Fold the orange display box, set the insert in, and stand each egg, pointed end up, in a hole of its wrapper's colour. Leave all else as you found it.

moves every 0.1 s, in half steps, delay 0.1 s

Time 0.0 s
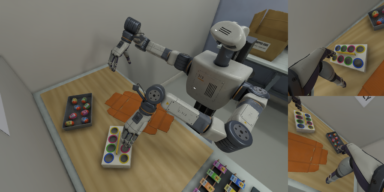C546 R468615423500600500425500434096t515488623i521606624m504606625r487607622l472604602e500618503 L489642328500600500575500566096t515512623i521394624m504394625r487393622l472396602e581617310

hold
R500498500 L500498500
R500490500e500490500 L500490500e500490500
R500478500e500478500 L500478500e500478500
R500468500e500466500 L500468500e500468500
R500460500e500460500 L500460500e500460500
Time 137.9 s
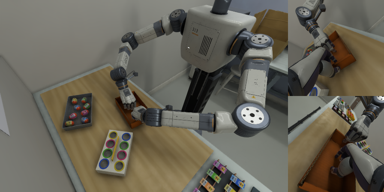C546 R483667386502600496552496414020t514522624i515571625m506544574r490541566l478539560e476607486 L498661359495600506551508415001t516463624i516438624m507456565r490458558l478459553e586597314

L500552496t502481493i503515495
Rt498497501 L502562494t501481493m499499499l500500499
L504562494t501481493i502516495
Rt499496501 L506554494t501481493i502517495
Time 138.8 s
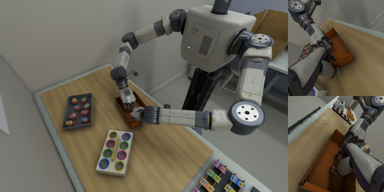C546 R483667386502600496552495414020t513523625i515571625m506544574r490541566l478539560e477607486 L497665360496600502552504414006t515466624i516435624m506454561r490457556l478458551e583597315

Rt500495500 L505520490512500501500t504463481i506534485
Rt500495500 L506506492514500505500t505463481
Rt500495501 L504496492514500505500
L502496494510500503500i506535483
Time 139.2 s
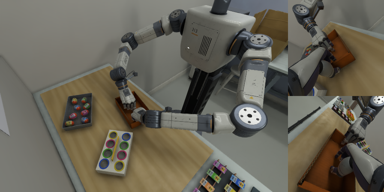C546 R482667386502600496552496414020t516523624i515571625m506544574r490541566l478539560e476607486 L498664360493599510551512415005t515464624i516435625m506454563r490457556l478458551e586599315

Rt498495501
hold
Rt497495501
Rt496495501
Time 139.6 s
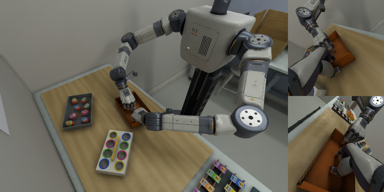C546 R482667386502600496552496414020t517523624i515571625m506544574r490541566l478539560e476607486 L498664360492599513551515415004t516464624i516435625m506454563r490457556l478458551e588600315

L500502496500500498500t504468484i505531485
L500514498494500494500t503472488i504527489r499500499
Rt496495501 L500526498488500493500t503475490i504524491
L502540496483500489500t502478491i503522492
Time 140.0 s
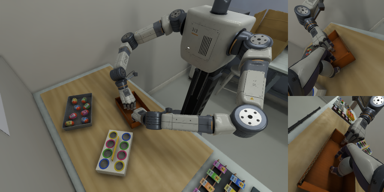C546 R482667386502600496552496414020t515522624i515571625m506544574r490541566l478539560e476607486 L498665360494599510551512415005t516464624i516435625m506454562r490457556l478458551e587599315

Rt497495501 L502548496483500489500t502479492i503521493
L504550494t501480492i501520493
Li502518494
Lt501480493i502518495
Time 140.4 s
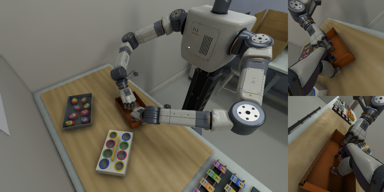C546 R483667386502600496552495415020t513523625i515571625m506544574r490541566l478539560e477607486 L497665360496600502552504415006t516465624i516435624m506455560r489457556l478458551e584597315

Rt500495500 L504548492498500492500i502517495
Lt501481493
hold
Rt501495501 L506544492500500496500t502475490i504522493
L506530492506500500500t504464482i506533485
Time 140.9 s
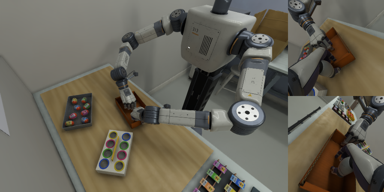C546 R483667386502600496552495415020t513522624i515571625m506544574r490541566l478539560e477607486 L497665360497600502552503414006t516466624i515435624m506455560r489457556l478458551e583597315

L506518492512500501500t504463481i506534484
L504504492516500505500
L504496492514500505500e520510495
Rt499494501 L502496494510500503500
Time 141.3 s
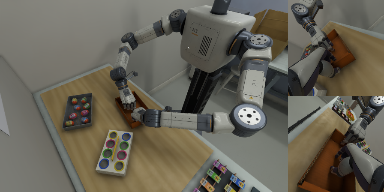C546 R482667386502600496552495414020t516523624i515571625m506544574r490541566l478539560e476607486 L498665360494599509551511415005t516465624i516436624m506454562r489457556l478458551e587599315

Rt498494501
hold
Rt497494501
Lt504463480i505530485
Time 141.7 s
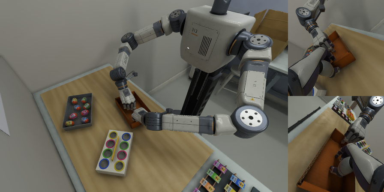C546 R482667386502600496552496414020t517523624i515571625m506544574r490541566l478539560e476607486 L498664360492599513551515415004t516465624i516438624m506454562r489457556l478458551e588600314

Rt496494501 L500504496500500498500t504467484i505526488
L500516496494500494500t503472487i503522491
Rt496495501 L500530496487500491500t502474489i503519493
L500542496483500489500t502476491i503517494
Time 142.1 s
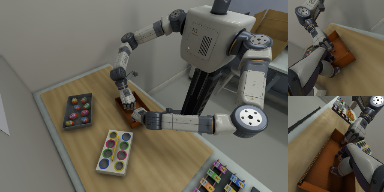C546 R482667386502600496552496414020t516522624i515571625m506544574r490541566l478539560e476607486 L498664360493599511551513415004t516465624i515438624m506454561r489457556l478458551e587599315

L502550494485500489500t502478491
Lt502479492i503516495
L504548492t501480492i502515495
Rt500495501 Lt501480493i502514496
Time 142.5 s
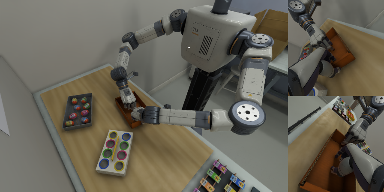C546 R483667386502600496552495415020t513523624i515571625m506544574r490541566l478539560e477607486 L498665360496600502551504414004t516465624i516438624m506455559r489457556l478458551e583597315

hold
R492520500502500500500t500495501 L504540492t502472488i504522491r500500501
R494520498508500504500t501495501 L504520492504500496500t505459478i507534482
R496520498514500505500e493488482 L504502492512500501500t506457475i508537479
R496520498516500507500t500494501 L504492492523500509500r500500499
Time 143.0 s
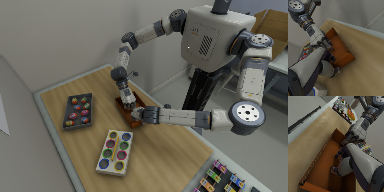C546 R482667386500600498552498414019t514523624i515571625m506544574r490541566l478539560e476607485 L498665360497600503551504414003t516465624i516438624m506455560r490457556l478458551e584597315

R496520502514500507500t500495501i500501500 L504484492529500514500t506457474
R496520504510500505500t500502500 L503482490529498514500t506456473i507533480e536524496
Rt500504499i499502501 L502484492527498514500
Ri499503502 L500484492525500515500t506460475i507531481r500499500
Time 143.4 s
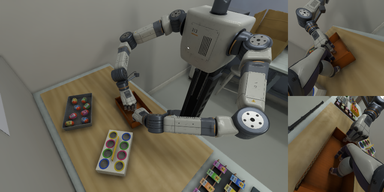C546 R482667385497600505552506415024t515518625i516569624m506544574r490541566l478539560e475604482 L498663359489598519550522416000t516462623i516444623m506454563r490457556l478458551e590602314

L502486494521500513500
R496526508506502504500t500501500i499504502
Ri499505502 L498488496i507533479
Ri498506502 L496488496504500502500
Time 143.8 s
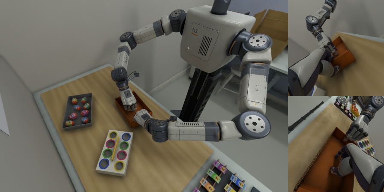C546 R483666385497600505552506415019t515522624i516568625m506544574r490541566l478539560e475604482 L499662359481593530548536420000t516461623i516442624m506454564r490457556l478458551e594607315

Ri498507502
Ri498508501
L498488500496500496500t505466481i506529483
R494528508i499509501 L494492504481500487500t503472486i504523488m500501499r500500499
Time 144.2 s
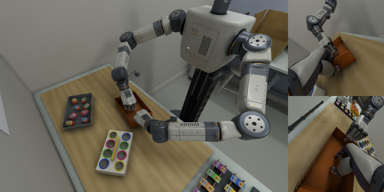C546 R483666385497600505551506414019t515522625i515568625m506544574r490541566l478539560e475604482 L498662359481593531548536420000t516461623i516442624m506454564r490457556l478458551e594607315

Ri499509501 L492498506469500480500t503478490i503518492
Ri499510502 L492504508463500478500t502482493i502514494
L492510508467500480500t502484494i502512495
L496520502479500487500t502485494i502509496e464474506
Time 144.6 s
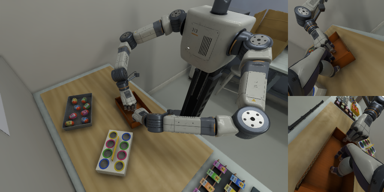C546 R482667385497600506551507414020t515522625i515569625m506544574r490541566l478539560e475604482 L498664359493599512551514415000t516461623i516442624m506455562r490457556l478458551e588599314

Ri498510501 L498532500490500493500t501486495i501507497e480492507
L500546498t501487495
L502554496i501506498
Lt500487495
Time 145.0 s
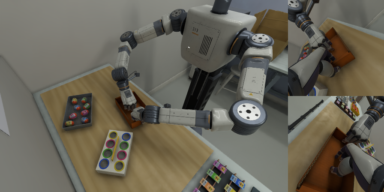C546 R482666386496600506551507414020t515522625i514571626m506544574r490541566l478539560e475604482 L498665359497600501552503414000t516463624i516443623m506454560r490457556l478458551e583595315

Ri500509501 Li501504499
L504548494
Lt500486496i500503499
L502538494t500491497i500502499m500500502
Ri500508501 L500516496t500498500i500501500m500500501
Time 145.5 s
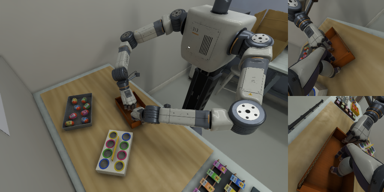C546 R482666386496600505551507414021t515522625i514571626m506544574r490541566l478539560e475604482 L498665360496600501551502414000t516464624i517445623m506455559r490457556l478458551e583596315

L498502498502500494500t500502500i500498500
Ri500509501 L498500498t500504500i500496500
R496520506 L498492500t500511500i500491501m500500502r500501501l500501501
R498512506 L500470500500500498500t499511500i499488502m500500506r500501502
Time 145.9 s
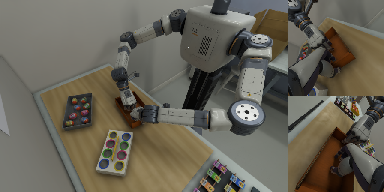C546 R482667385496600506551507414020t515522625i516570625m506544574r490541566l478539560e475604482 L497665359499600501551501414003t516467624i517442623m506455559r490457556l478458551e583595315

R498494504 L500446498i499491502m500501507r500502506l501502505e501464488
R498458502 L500432498498500498500i499495501m500503508r500501504l501501504e501454486
R498420500i499503500 L502428498i499497501m500502508r500503504l501502504e503458488
R500394500i500494499 L502436500m500500506r500501505l501502503e502466492
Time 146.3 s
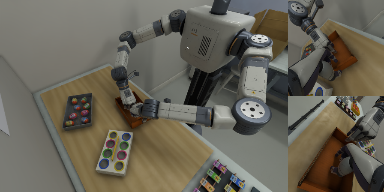C546 R482663386496600508551508414024t515522625i515579626m506544574r490541566l478539560e474602482 L497655359500600500551500414019t516477624i516431625m506456567r490459560l478460555e583589313

R502406500i500492499 L502452500l501501503
R500444500 L500476500m500500502
Lm500500502
L498502500r500500501l500499501
